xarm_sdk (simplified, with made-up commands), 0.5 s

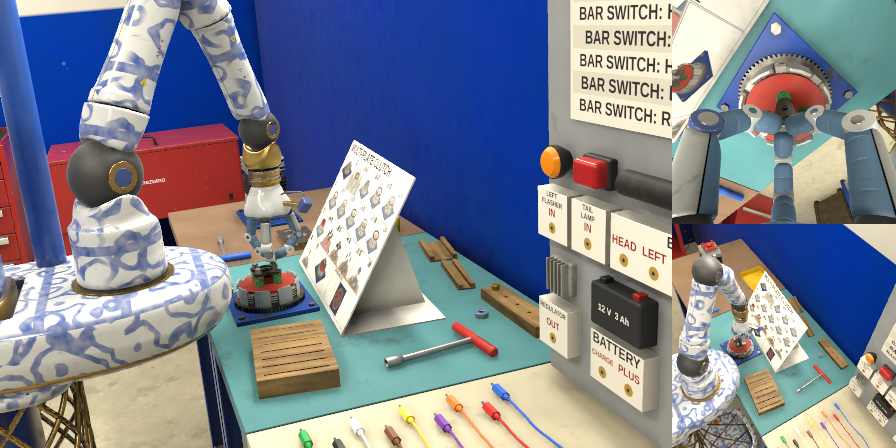R 332 172 896, 0 0 -100, -99 -16 1, 5, tips 0 -11 132, 8 5 131, -10 5 132. Base. Camera 104 -1188 1355, 24 93 -28, 96 -28 -9
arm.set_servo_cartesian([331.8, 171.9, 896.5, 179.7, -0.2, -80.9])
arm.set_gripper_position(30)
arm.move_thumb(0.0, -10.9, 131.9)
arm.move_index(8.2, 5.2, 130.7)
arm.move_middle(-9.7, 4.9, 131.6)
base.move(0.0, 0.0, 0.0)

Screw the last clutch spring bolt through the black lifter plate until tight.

arm.set_servo_cartesian([333.1, 169.7, 892.0, 180.1, 0.2, -80.9])
arm.set_gripper_position(0)
arm.move_thumb(0.0, -5.6, 128.3)
arm.move_index(-0.8, 0.2, 122.7)
arm.move_middle(-2.1, 0.3, 126.1)
base.move(0.1, 0.1, 0.0)
